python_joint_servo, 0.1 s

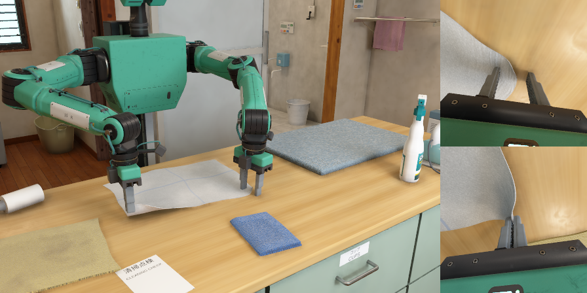R joints 92 42 -101 71 92 -77 -53, 730 -346 42, 7 -1 -100, 99 -14 7, 2. L joints 90 -3 -113 34 -68 79 -44, 769 14 14, -6 -1 -100, 98 20 -6, 45. Torso joints 595. Camera 1638 -673 543, -78 52 -34, 56 83 0
right.servo_j([1.600, 0.730, -1.768, 1.243, 1.603, -1.346, -0.918])
right.gripper.move(0.002)
left.servo_j([1.573, -0.059, -1.980, 0.585, -1.181, 1.387, -0.775])
left.gripper.move(0.045)
torso.move(0.595)

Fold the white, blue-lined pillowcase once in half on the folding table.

right.servo_j([1.601, 0.729, -1.768, 1.241, 1.604, -1.347, -0.919])
right.gripper.move(0.005)
left.servo_j([1.573, -0.045, -1.979, 0.616, -1.180, 1.377, -0.761])
left.gripper.move(0.038)
